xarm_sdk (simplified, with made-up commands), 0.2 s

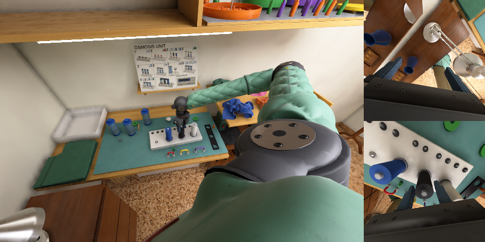R 556 -461 136, -1 0 -100, 16 -99 0, 48. L 470 495 514, 0 0 -100, 0 -100 0, 110. Base. Head -43 46. Camera 117 -54 836, 50 -47 -73, -68 -73 0
right.set_servo_cartesian([555.7, -460.9, 136.0, -179.8, 0.5, 9.4])
right.set_gripper_position(375)
left.set_servo_cartesian([470.3, 494.6, 513.8, 179.8, 0.2, 0.2])
left.set_gripper_position(850)
base.move(0.0, 0.0, 0.0)
head.move(-42.8, 46.3)

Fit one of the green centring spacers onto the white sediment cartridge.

right.set_servo_cartesian([558.3, -462.2, 154.7, -179.7, 0.5, 9.4])
right.set_gripper_position(521)
head.move(-42.7, 46.3)
